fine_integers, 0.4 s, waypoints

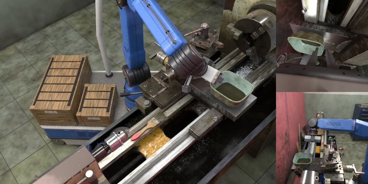R 660 -435 357, 47 44 -76, -73 68 -7, 32. Camera 494 -1199 1187, -13 63 -76, 99 9 -9
65978,-43463,35677,-10141,22430,2839,3181

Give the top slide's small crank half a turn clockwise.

60908,-47047,40453,-10554,23701,1027,3461
